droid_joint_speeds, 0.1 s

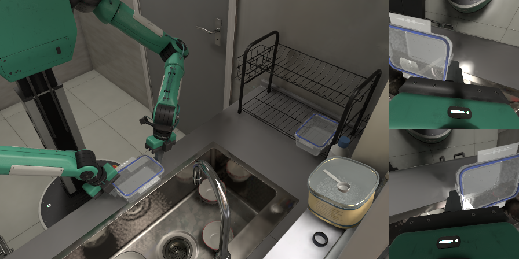R joints 77 19 -119 87 -95 42 -114, 537 -8 51, -2 27 -96, -8 96 28, 0. L joints 32 41 -55 99 59 -75 49, 520 195 51, 1 -27 -96, -9 96 -27, 0. Torso joints 810. Camera 1232 -196 963, -57 46 -68, 64 76 -2

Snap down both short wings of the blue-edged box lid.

[-0.01, -0.03, 0.01, -0.02, 0.00, 0.01, 0.01, 1.00, 0.00, -0.01, -0.01, 0.01, -0.01, 0.00, 0.02, 1.00, 0.000]
